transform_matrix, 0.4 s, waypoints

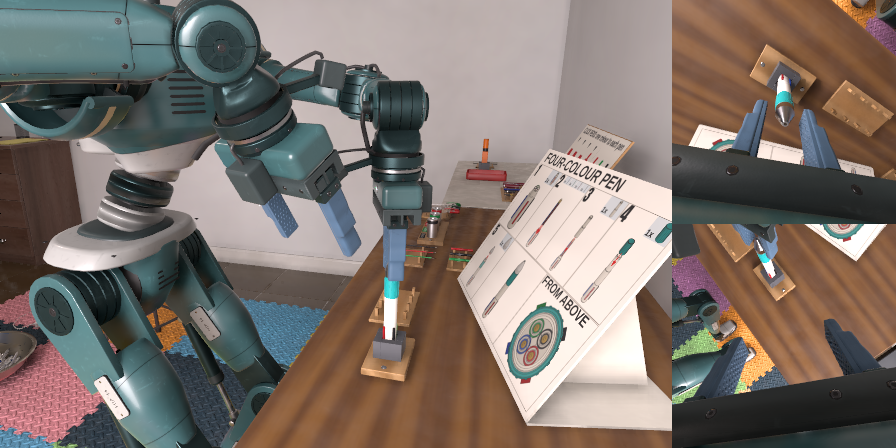R 409 -267 233, 22 46 -86, 91 -42 0, 80. L 463 -111 144, 0 2 -100, -34 94 2, 35. Base. Camera 569 -702 377, -29 91 -28, 95 30 -1
right matrix: 0.364 0.906 0.216 0.409 0.782 -0.423 0.457 -0.267 0.506 0.002 -0.863 0.233; gripper: 0.080
left matrix: -0.942 -0.336 -0.001 0.463 -0.336 0.942 0.016 -0.111 -0.004 0.016 -1.000 0.144; gripper: 0.035
base: 0.000 0.000 0.000

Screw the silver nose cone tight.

left matrix: -0.942 -0.337 0.000 0.460 -0.337 0.941 0.016 -0.109 -0.005 0.016 -1.000 0.174; gripper: 0.070
